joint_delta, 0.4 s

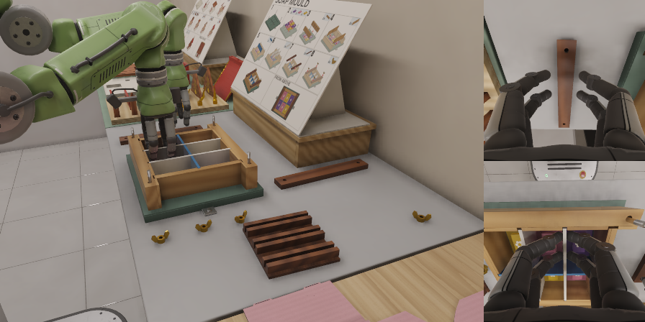R joints -34 -9 20 97 127 138 71, 367 -5 61, 0 0 -100, -1 100 0, 3, tips 18 -8 146, 18 11 146, -18 10 146, -18 -9 146. L joints 3 -20 54 62 140 119 -134, 455 218 47, 0 0 -100, -1 -100 0, 43, tips 19 29 146, 18 -29 147, -18 -29 147, -18 29 147. Torso joints 790. Base. Camera 256 -749 407, 33 83 -45, 93 -38 -1

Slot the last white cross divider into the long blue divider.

R501489535504459554458533t500481500i500518500m500517500r500482500 L500499500501500500500499t500500500i500500500m500500500r500500500 B500500500
